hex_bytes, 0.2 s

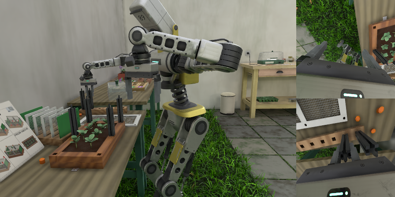R -447 308 1500, 0 100 0, -100 0 2, 26. L -26 165 712, 0 100 0, -82 0 57, 110. Base. Camera 457, -1 23 97, 100 5 0

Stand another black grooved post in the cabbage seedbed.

8098087B3800800800FCD800800800800800800000800800800
